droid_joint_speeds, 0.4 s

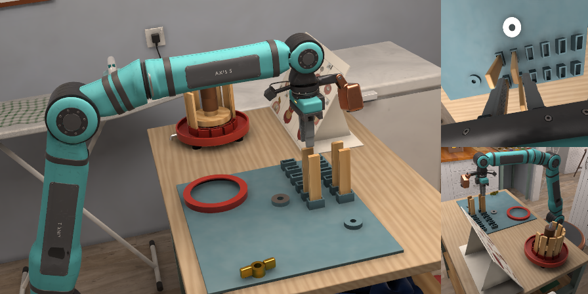R joints -3 12 77 0 91 -3, 778 35 182, 0 0 -100, -11 99 0, 27. Base. Camera 486 -1265 820, 5 90 -43, 99 -11 -11

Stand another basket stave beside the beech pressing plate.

[0.00, -0.01, 0.16, 0.00, -0.15, 0.00, 0.78, 0.000, 0.000, 0.000]
